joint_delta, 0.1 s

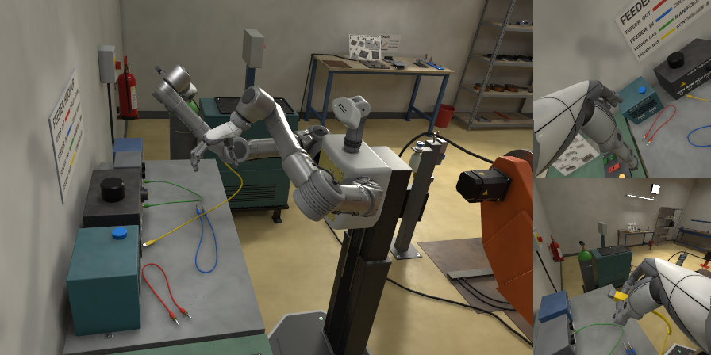R joints 92 1 44 55 -100 -116 93, 663 -379 1413, 29 -44 -85, -73 -68 11, 3, tips 17 37 123, 19 64 123, 7 49 68, -11 47 60. L joints 105 64 -57 117 89 -98 77, 580 142 1406, 0 0 -100, -100 0 0, 104, tips 9 10 133, 25 -112 135, 6 -113 135, -11 -113 131. Torso joints 794. Base. Camera 761 1302 2019, -25 -84 -48, -97 24 9

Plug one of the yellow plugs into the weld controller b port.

R501500500498500499501497t500513495i502489495m500500500r500500500 L499501500500500500499500 B500442500
